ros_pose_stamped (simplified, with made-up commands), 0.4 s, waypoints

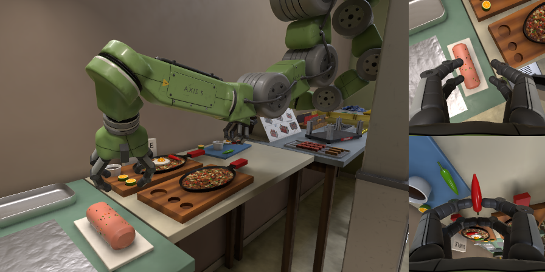R 459 -58 78, 12 35 -93, -95 31 -1, 11, tips 18 -13 131, 18 14 130, -18 7 127, -18 -7 127. L 285 552 149, 45 -21 -86, -43 -90 0, 49, tips 18 33 147, 18 -33 147, -18 -33 147, -18 33 146. Base. Camera -191 801 365, 67 -70 -23, -72 -69 1
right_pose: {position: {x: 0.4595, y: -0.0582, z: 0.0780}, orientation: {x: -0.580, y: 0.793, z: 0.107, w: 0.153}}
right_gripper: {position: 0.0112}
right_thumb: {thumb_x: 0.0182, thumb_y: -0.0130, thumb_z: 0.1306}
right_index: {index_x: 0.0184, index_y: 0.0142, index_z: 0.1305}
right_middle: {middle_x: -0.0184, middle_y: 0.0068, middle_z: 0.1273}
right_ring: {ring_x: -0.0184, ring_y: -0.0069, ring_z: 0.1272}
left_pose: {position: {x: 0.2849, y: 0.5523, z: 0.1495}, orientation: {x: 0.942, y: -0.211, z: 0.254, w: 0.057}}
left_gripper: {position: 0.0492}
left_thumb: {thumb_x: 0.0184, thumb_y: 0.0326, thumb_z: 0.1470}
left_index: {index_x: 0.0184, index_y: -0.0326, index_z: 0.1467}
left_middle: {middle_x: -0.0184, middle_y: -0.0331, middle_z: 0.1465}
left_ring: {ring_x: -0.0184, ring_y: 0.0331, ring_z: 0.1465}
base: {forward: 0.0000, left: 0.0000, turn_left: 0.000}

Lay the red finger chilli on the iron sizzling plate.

right_pose: {position: {x: 0.4309, y: 0.0184, z: 0.0824}, orientation: {x: -0.350, y: 0.917, z: 0.066, w: 0.179}}
right_gripper: {position: 0.0000}
right_thumb: {thumb_x: 0.0182, thumb_y: -0.0079, thumb_z: 0.1276}
right_index: {index_x: 0.0184, index_y: 0.0052, index_z: 0.1263}
right_middle: {middle_x: -0.0184, middle_y: 0.0054, middle_z: 0.1267}
right_ring: {ring_x: -0.0184, ring_y: -0.0055, ring_z: 0.1266}
left_pose: {position: {x: 0.2845, y: 0.5525, z: 0.1494}, orientation: {x: 0.942, y: -0.211, z: 0.254, w: 0.056}}
left_gripper: {position: 0.0493}
left_thumb: {thumb_x: 0.0184, thumb_y: 0.0322, thumb_z: 0.1469}
left_index: {index_x: 0.0184, index_y: -0.0327, index_z: 0.1466}
left_middle: {middle_x: -0.0184, middle_y: -0.0328, middle_z: 0.1465}
left_ring: {ring_x: -0.0184, ring_y: 0.0335, ring_z: 0.1473}
base: {forward: 0.0002, left: -0.0002, turn_left: 0.000}
